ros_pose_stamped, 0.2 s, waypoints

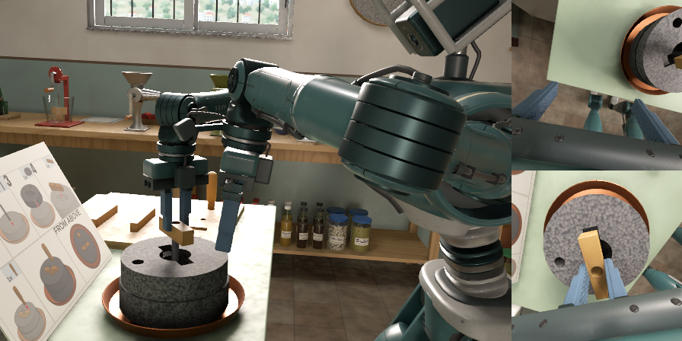R 506 5 163, -1 0 -100, -80 -60 0, 23. L 394 201 230, 14 1 -99, 0 -100 -1, 110. Base. Camera 344 883 473, 2 -97 -22, -100 -3 5
right_pose: {position: {x: 0.5065, y: 0.0051, z: 0.1628}, orientation: {x: -0.894, y: 0.448, z: 0.003, w: 0.001}}
right_gripper: {position: 0.0233}
left_pose: {position: {x: 0.3944, y: 0.2015, z: 0.2296}, orientation: {x: -0.997, y: -0.002, z: -0.072, w: 0.003}}
left_gripper: {position: 0.1100}
base: {forward: 0.0000, left: 0.0000, turn_left: 0.000}

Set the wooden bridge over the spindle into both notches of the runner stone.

right_pose: {position: {x: 0.5065, y: 0.0051, z: 0.1568}, orientation: {x: -0.894, y: 0.448, z: 0.003, w: 0.001}}
right_gripper: {position: 0.0004}
base: {forward: 0.0000, left: -0.0001, turn_left: 0.000}
